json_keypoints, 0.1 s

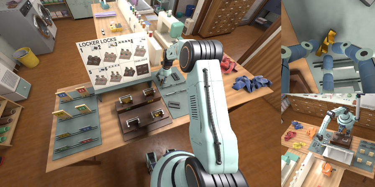R 592 -62 44, -1 0 -100, -48 -88 0, 22, tips 0 -26 146, 13 8 147, -14 8 147. Base. Camera 43 200 715, 55 -8 -83, -14 -99 0
{"arm": {"points": [592.9, -61.4, 164.1, 602.1, -42.9, 44.0, 581.9, -80.1, 44.2], "thumb": [0.0, -26.3, 146.4], "index": [13.3, 8.1, 146.5], "middle": [-13.7, 7.8, 146.6]}, "base": [0.0, 0.0, 0.000]}

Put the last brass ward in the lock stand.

{"arm": {"points": [592.9, -61.4, 164.1, 599.9, -47.1, 44.1, 584.1, -76.0, 44.2], "thumb": [0.0, -21.3, 147.4], "index": [9.3, 5.1, 145.5], "middle": [-9.7, 5.8, 145.6]}}
